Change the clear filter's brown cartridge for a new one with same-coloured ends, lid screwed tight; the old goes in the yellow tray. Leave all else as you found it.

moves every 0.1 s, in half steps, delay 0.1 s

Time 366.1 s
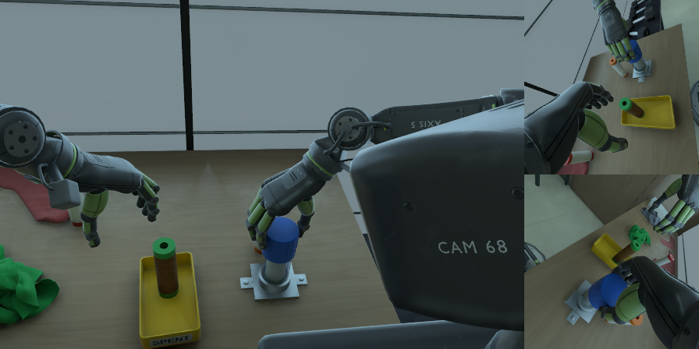C539 R520632378501600500401501485053t514515625i520583625m504583625r488577622l473588610e608552360 L458614362500600500426500433074t515498625i521409625m504409625r488409621l472407608e408582280

R502500497501550503500
R504500498499522502500
hold
hold
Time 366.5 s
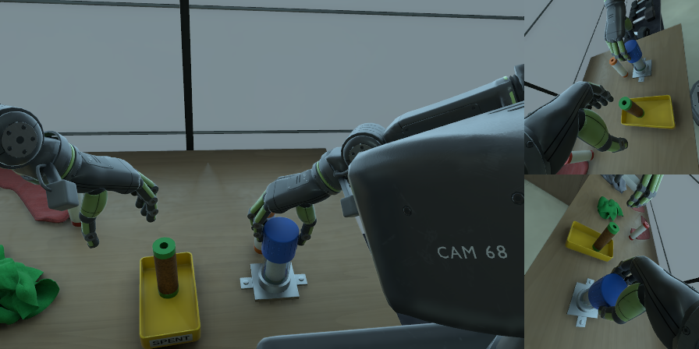C539 R520632378500600500401500515053t515515625i520584626m504583625r488577622l473588610e603542356 L457614362500600500426500433074t515498625i521409625m504409625r488409621l472407608e408582281

R502500497502500501500t503524495
R502498497t501511499i500492500m500496500
Rt500499500i500500501m500500501l500501500
Rt500497500i500502500m500502500r500503500l500502499
